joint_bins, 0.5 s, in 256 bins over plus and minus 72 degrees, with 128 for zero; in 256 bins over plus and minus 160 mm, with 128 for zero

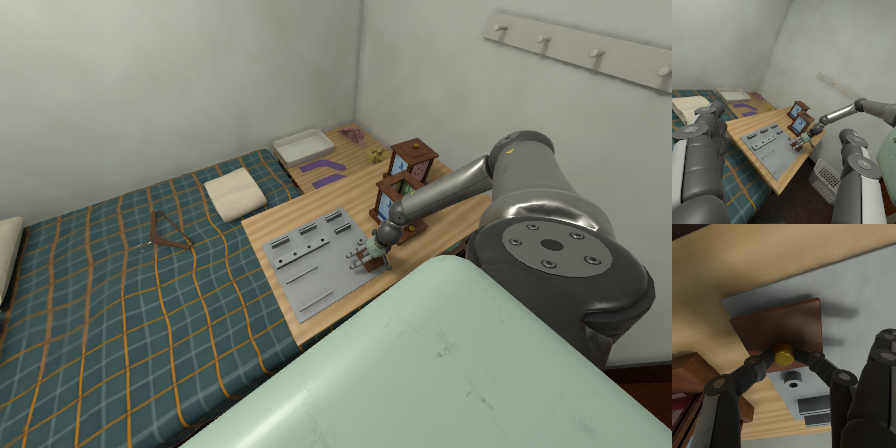R joints 69 68 -124 103 -28 -26 40, 391 -417 48, 21 -5 -98, 26 97 0, 20, tips 0 -20 145, 23 100 131, 0 18 146, -23 98 133. L joints -8 134 -65 130 77 42 -157, 374 317 559, 51 -85 -9, -78 -51 38, 126, tips 0 76 145, 23 -74 147, 0 -74 147, -23 -74 147. Torso joints 905. Base. Head -35 53. Camera 114 -42 843, 49 -34 -80, -57 -82 0

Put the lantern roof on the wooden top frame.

137 138 132 138 115 128 128 5 128 137 125 128 120 135 128 116 122 128 119 135 128 128 128 128 128 128 128 255 128 128 128 128 128 128 128 128 128 128 128 128 128 128 128 128 128 128
